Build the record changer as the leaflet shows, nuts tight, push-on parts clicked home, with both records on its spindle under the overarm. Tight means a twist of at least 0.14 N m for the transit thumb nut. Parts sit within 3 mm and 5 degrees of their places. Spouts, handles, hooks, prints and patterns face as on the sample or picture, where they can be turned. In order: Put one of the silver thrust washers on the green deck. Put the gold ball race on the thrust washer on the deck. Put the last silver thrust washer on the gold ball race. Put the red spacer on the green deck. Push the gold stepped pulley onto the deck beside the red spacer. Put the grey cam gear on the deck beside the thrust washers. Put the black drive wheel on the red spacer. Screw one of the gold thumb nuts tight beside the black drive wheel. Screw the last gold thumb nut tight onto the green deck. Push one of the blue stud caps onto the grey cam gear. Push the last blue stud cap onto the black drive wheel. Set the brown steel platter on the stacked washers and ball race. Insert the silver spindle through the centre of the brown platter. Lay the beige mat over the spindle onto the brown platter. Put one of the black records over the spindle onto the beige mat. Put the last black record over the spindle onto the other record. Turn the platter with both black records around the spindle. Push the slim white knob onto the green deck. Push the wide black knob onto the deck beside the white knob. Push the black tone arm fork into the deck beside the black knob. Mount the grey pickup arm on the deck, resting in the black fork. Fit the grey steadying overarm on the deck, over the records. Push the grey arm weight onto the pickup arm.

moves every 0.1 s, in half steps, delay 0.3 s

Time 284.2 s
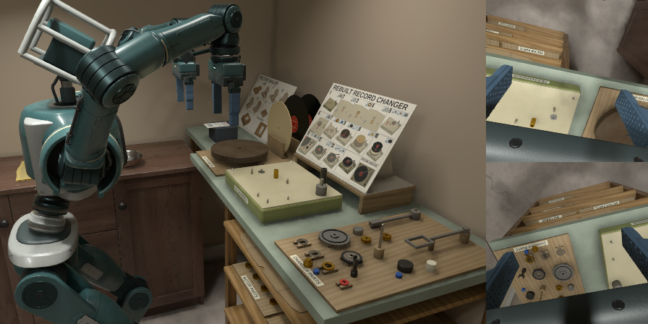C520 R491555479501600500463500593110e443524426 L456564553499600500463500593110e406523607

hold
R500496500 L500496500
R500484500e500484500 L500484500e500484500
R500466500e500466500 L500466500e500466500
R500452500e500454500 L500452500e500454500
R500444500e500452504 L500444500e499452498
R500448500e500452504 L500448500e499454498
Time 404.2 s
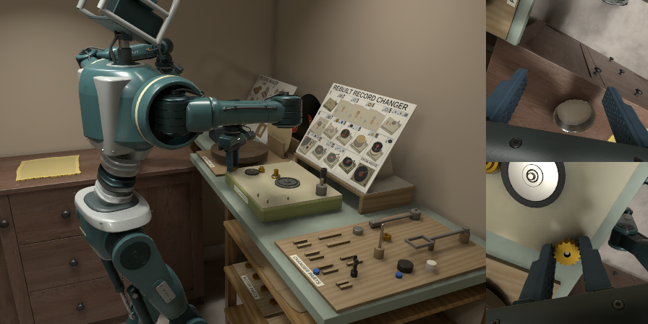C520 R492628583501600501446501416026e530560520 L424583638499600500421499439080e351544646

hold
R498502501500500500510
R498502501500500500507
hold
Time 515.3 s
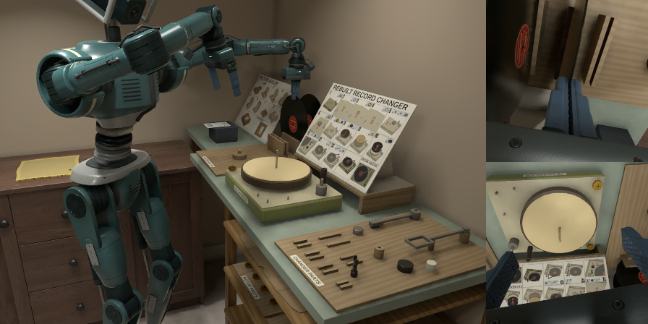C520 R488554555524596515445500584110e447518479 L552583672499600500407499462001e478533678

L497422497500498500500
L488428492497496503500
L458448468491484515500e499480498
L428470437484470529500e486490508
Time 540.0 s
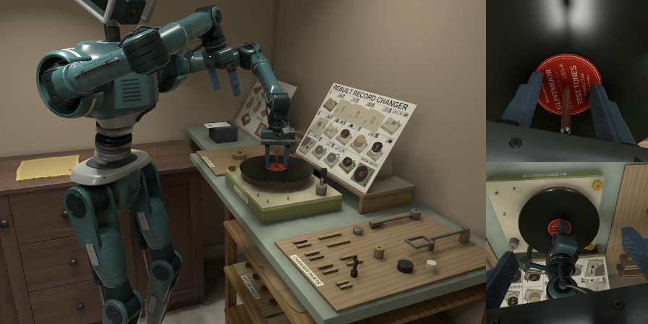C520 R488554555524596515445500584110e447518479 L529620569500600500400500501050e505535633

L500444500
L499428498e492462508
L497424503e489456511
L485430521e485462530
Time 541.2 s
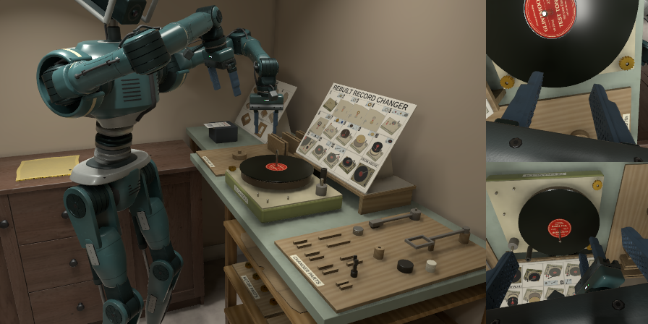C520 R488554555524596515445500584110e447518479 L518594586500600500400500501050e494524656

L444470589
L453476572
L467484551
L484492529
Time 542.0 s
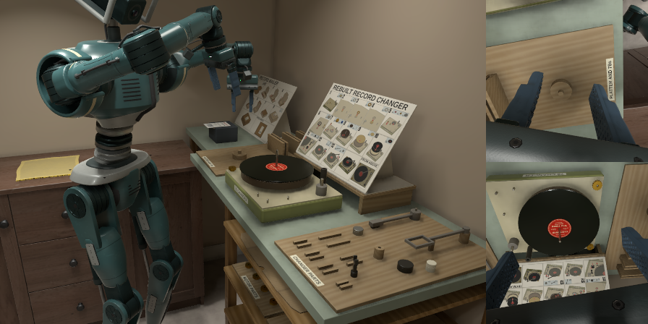C520 R488554555524596515445500584110e447518479 L498584616500600500400500501050e470538685

B500498503
B500496507
B500493511
B500490515
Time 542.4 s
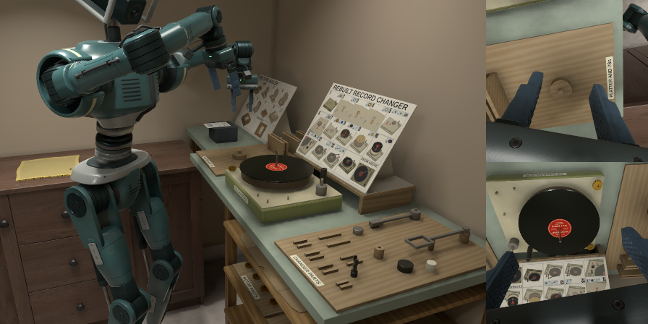C520 R488554555524596515445500584110e447518479 L498584617499600500400499501050e470538685

B501487519
B501485523
B501483527
B501481530
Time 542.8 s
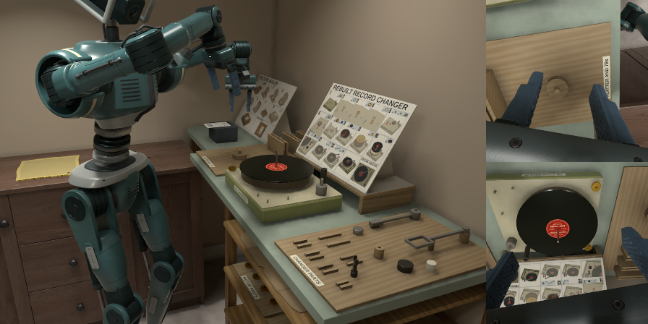C520 R488554555523596516443500582110e449518478 L496584617499600500400499499050e465538685

B501479533
B501476537
B501474540
B501472543
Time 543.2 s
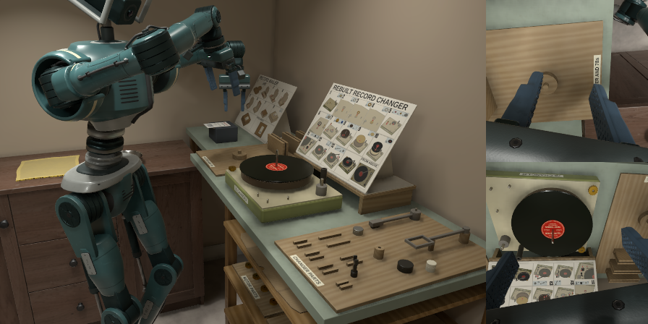C520 R487554555522596518437500578110e454518476 L490584618499600500400499491050e454538683

B502471546
B502469548
B502467550
B502466553
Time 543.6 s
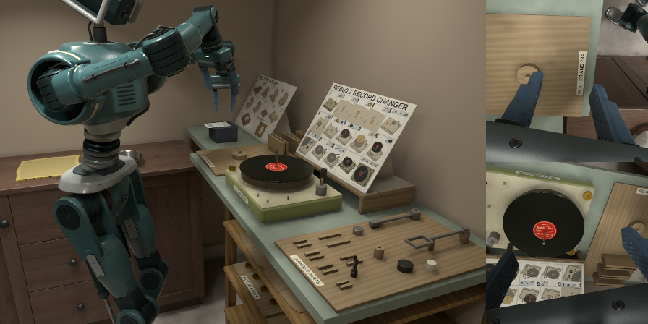C520 R484554556520596520429500570110e461518473 L480584619499600500402499479050e437538679

B503464556
B503463558
B503462559
B503461561
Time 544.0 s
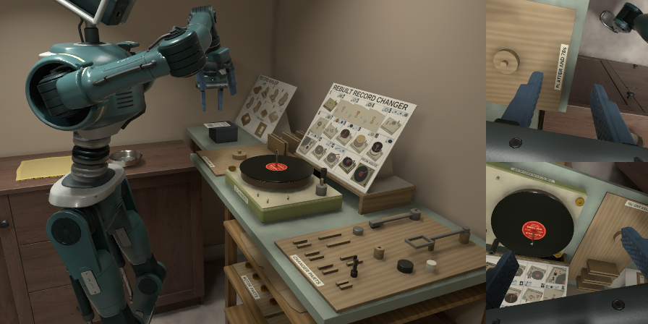C520 R481554556517596523419500559110e470518471 L468584618499600500406500465050e417538671

B503460562
B503460563
B503459564
B503459564
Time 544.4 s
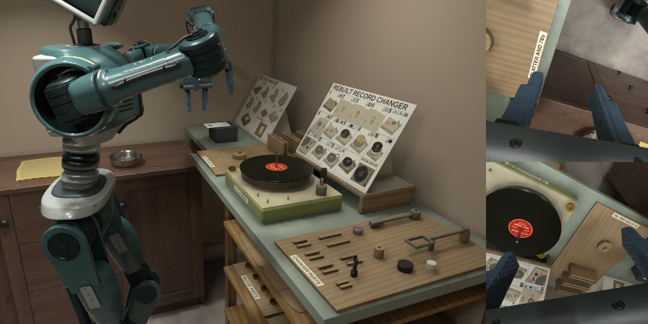C520 R478554556512596525410500544110e481518470 L454584615500600500414500450050e395538659

B503458565
B503458565
B503458565
L500500500 B503458565
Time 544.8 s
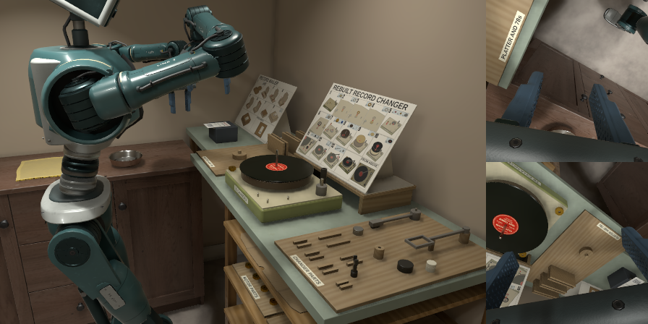C520 R474554556508596527404500527110e493518472 L440584609500600500424500435050e373538641

B503459564
B503460563
B503460562
B503461561
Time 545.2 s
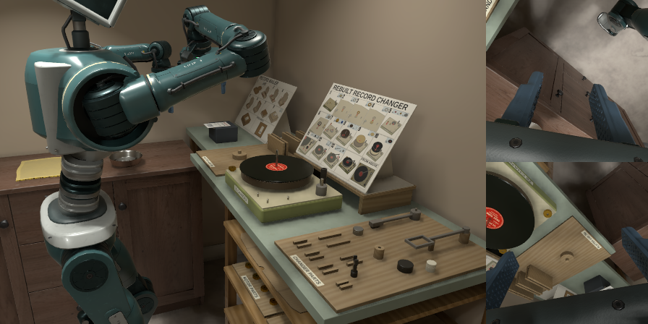C520 R470554554502596528400500508110e505518475 L427584600500600500438500421050e355538619

B503462559
B503463558
B502464555
B502465553
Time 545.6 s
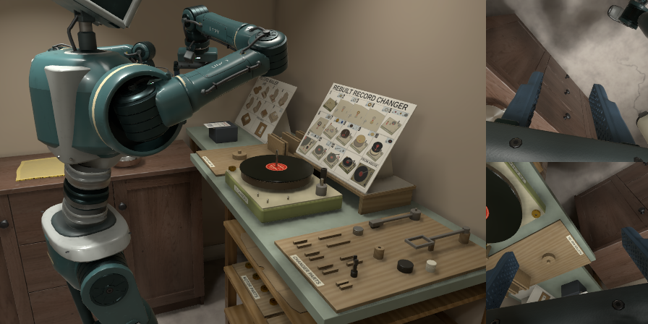C520 R467554552497596528401500490110e516518481 L416583589500600500453500411050e342538595

B502467552
B502468550
B502470546
B502472544
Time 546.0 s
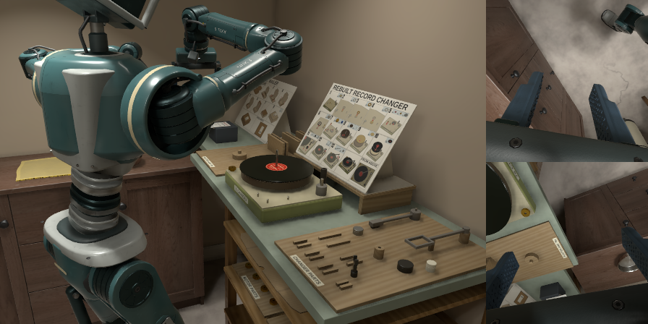C520 R465554550493596527403500475110e524518488 L410584579500600500467500406050e335538572

B501474541
B501476537
B501478533
B501481530
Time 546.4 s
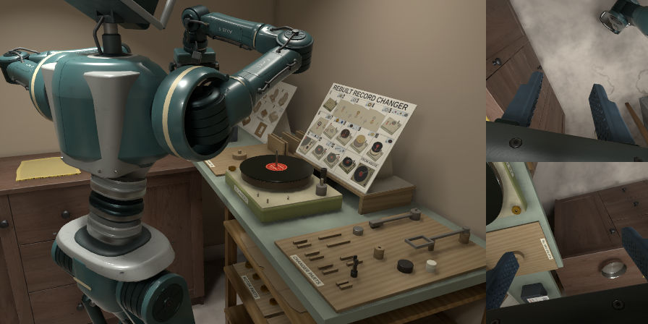C520 R463554547489596526408500461110e531518494 L404583568500600500482500402050e331538551

B501483527
B501485524
B500487520
B500490516
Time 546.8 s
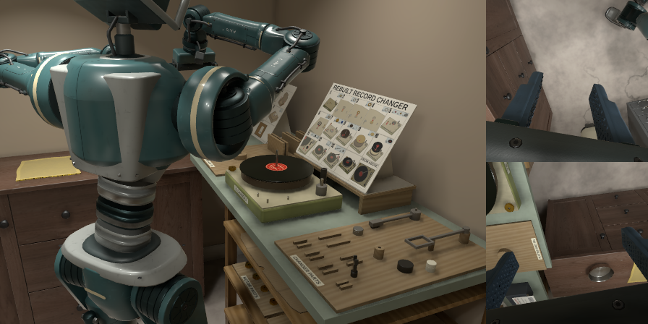C520 R462554546487596525412500452110e534518499 L401583561500600500491500400050e330538536

B500492512
B500495508
B500497504
hold
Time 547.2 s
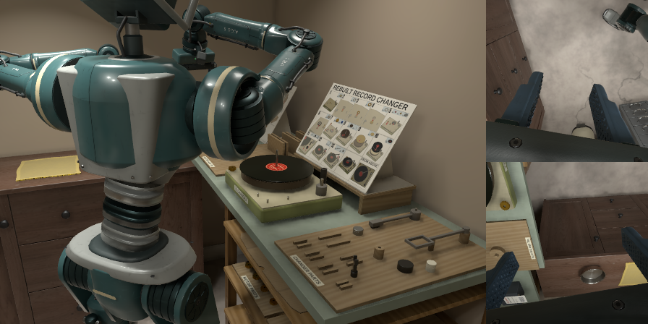C520 R461554545485596524416500446110e536518503 L399583555500600500498500400050e331538527

hold
R504502498500502500460
R519510490500506500460
R540520476498512501460
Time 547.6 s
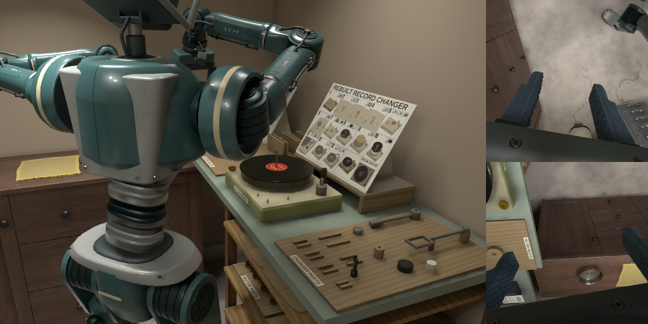C520 R461554544485596524416500445110e537518504 L399583554500600499499499400050e331538525

R567532463497522503460
R586540452497528503460
R595546449495530504460
R595546447494530502463
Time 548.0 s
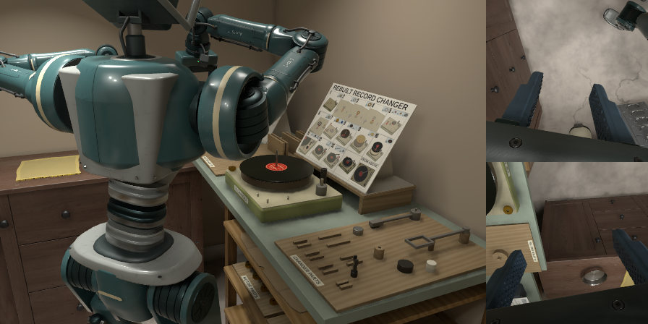C520 R465556542485596524414500449088e541520502 L399584554500600499499499400050e331538525

R595546447494532502500
R593546447496532502500e571528416
R595546447495530504500e566532405
R595546447495530504500e558532397
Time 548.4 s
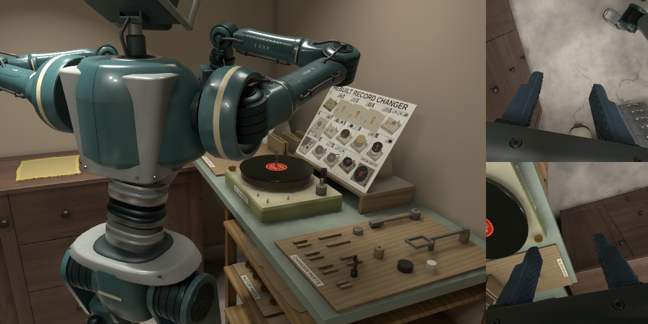C520 R481563533487596524406496465056e558526489 L399584554500600499499499400050e331538525

R595546447494532502500
R595546447496532502500
R595546447496530502500
R595546447494530502500
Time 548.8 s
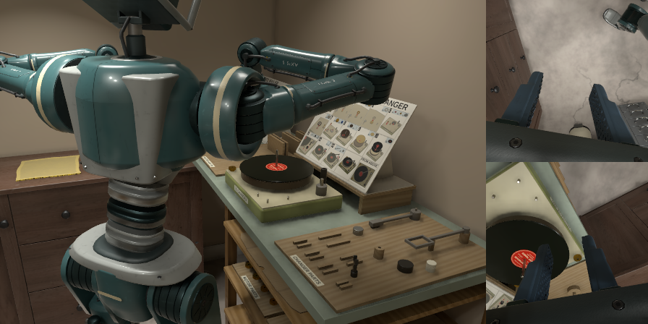C520 R503574520490597524401492490033e573533470 L399583554500600499499499400050e331538525

R595546447494530502500
R597546446494532502500
R594544445494530502500
R594544445494530502500
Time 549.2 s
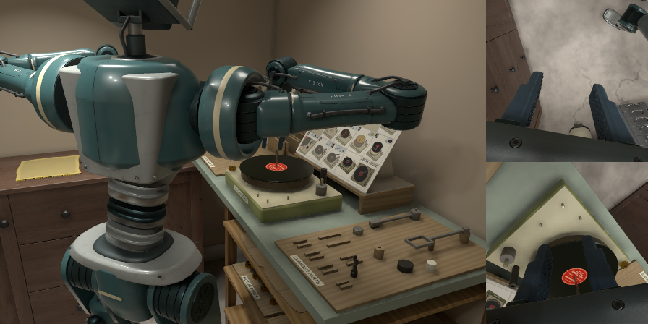C520 R523584509494597523401491513033e579540444 L399584554500600499499499400050e331538525

R597544446494532501500
R597544446492532501500
R594544445492530501500
R596544444492530501500e474498439
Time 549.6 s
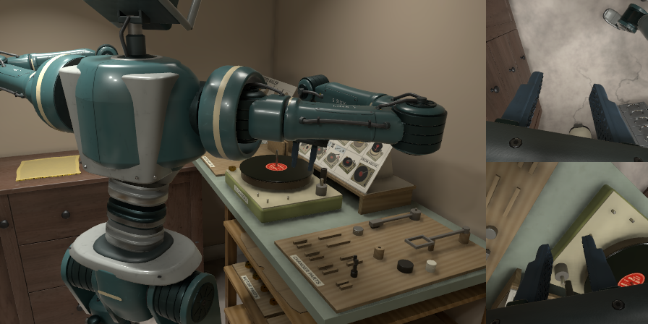C520 R543594497496598521407489534033e577543418 L399584554500600499499499400050e331538525

R596542444492530501500e477500451
R595542447492530501500e482502462
R595544447494530501500
R594544445492532501500
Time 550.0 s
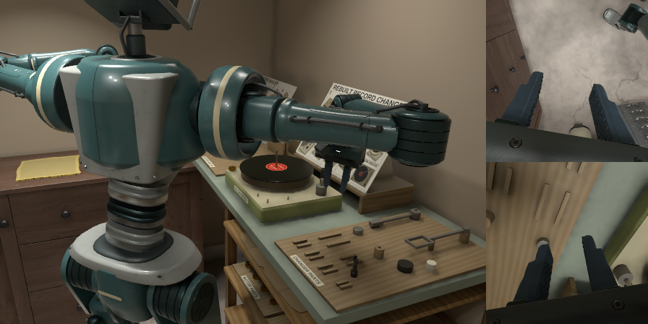C520 R563603486499599515417491555033e571543403 L399584554500600499499499400050e331538525

R594542445492532501500
R596544444492530501500
R596544444491530499500
R594542445491530499500
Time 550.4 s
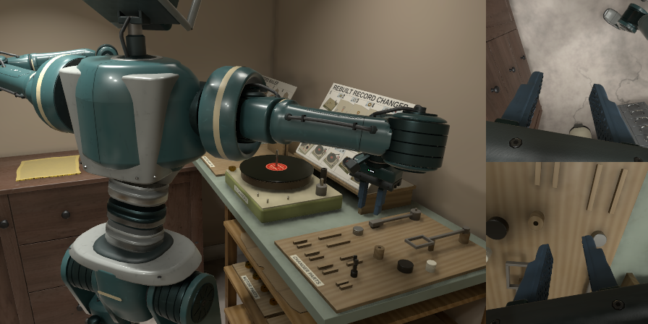C520 R583612474500599510431493572033e567542397 L399583554500600499499499400050e331538525

R589540449494530501500
R581538455494526501500
R554534468496518500500
R524526485497508499500
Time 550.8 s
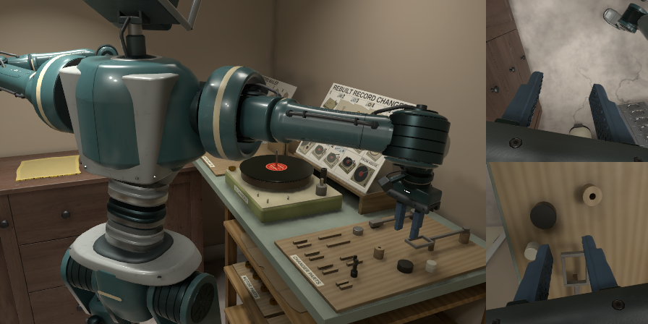C520 R603621462501600504449497586033e568542398 L399584554500600499499499400050e331538525

R507516495
hold
hold
hold
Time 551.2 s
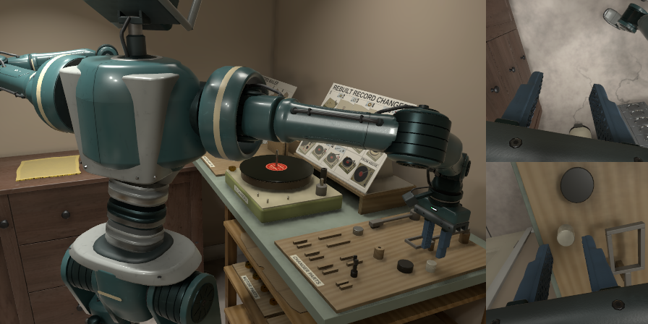C520 R615628455501600501461500592033e570543402 L399584554500600499499499400050e331538525

R500514500
R501530502
R501540502
R500540500
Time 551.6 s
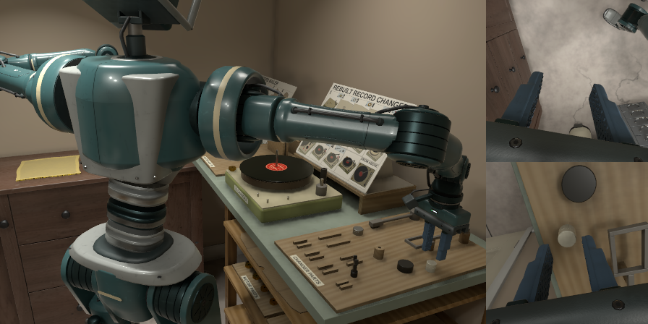C520 R615629455501600501461500592033e571543403 L399584554500600499499499400050e331538525

R500530500
R500518500
hold
R500502500
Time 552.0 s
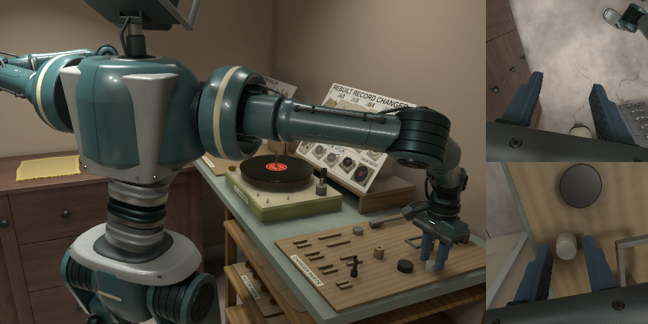C520 R615637455501600500461500592033e572544406 L399584554500600499499499400050e331538525

R500500500500500500467
hold
hold
hold
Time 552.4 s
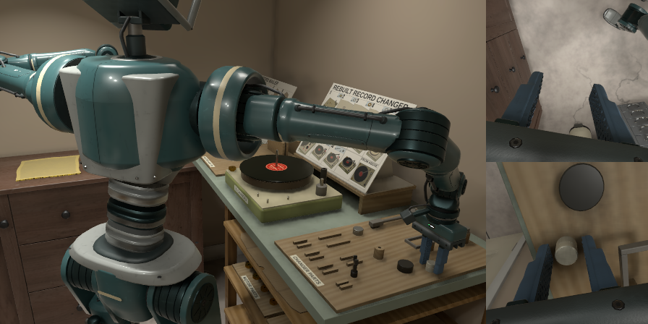C520 R615639455501600500461500592032e573544407 L399584554500600499499499400050e331538525

hold
hold
R500476500
R498450501
R492428508e485496469
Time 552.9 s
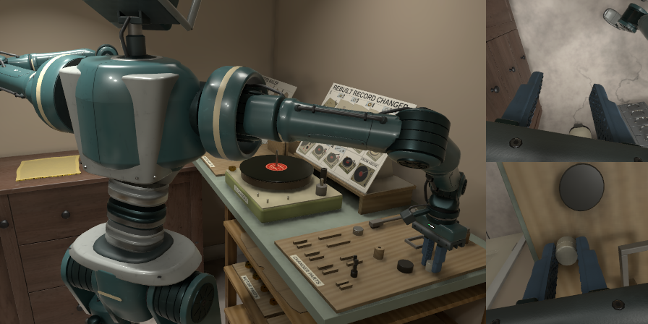C520 R615639455501600500461500592021e573544407 L399584554500600499499499400050e331538525

R479422518e486498471
R449446539e492498482
R420478558
R401498568
